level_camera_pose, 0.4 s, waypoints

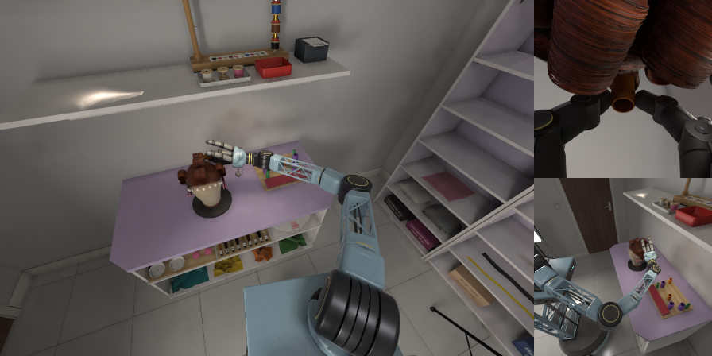R -283 694 768, -99 -12 -6, 13 -93 -34, 22, tips 0 -23 175, 30 96 176, 0 21 178, -30 95 176. Base. Camera 938, 0 74 67, 100 0 0
R429674442401488494513407466022t500500500i500500500m500500500r500500500 B500500500

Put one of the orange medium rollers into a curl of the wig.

R428674441401488494513407466007t500502499m500495499
